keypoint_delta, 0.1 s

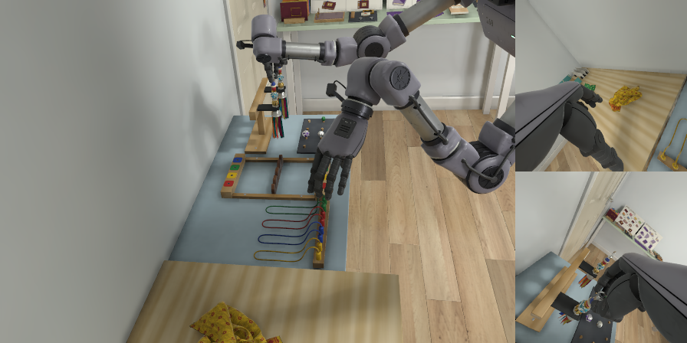R -27 658 1467, 0 100 0, 22 0 98, 14, tips 15 31 124, 22 59 125, 5 60 125, -12 42 56, -28 40 52. L 87 605 809, -9 100 -1, 61 6 79, 96, tips 15 12 123, 26 -105 124, 5 -106 125, -16 -106 122, -40 -102 103. Base. Camera 934, -7 58 81, 99 11 0

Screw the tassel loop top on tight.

R500501499516500493484500508t500497500i501504500m500503500r500498507l501498505 L500500500 B500500500
